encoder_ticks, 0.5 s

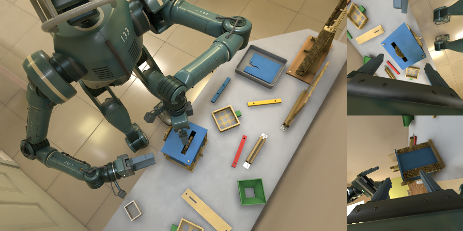R joints 5 46 -17 114 -65 45 22, 423 -121 139, 33 93 -14, -5 -13 -99, 78. L joints 94 22 -77 104 -91 98 -34, 427 28 241, 15 -7 -99, -89 42 -16, 110. Torso joints 335. Base. Camera 678 -85 1045, -34 14 -93, 62 78 -11
2100,2571,1854,3347,1304,2555,2298,78,3117,2302,1175,3235,1016,3169,1666,110,335,0,0,2048

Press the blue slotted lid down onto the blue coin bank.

2100,2571,1853,3347,1304,2555,2298,78,3141,2347,1207,3328,1004,3160,1712,110,335,0,0,2048
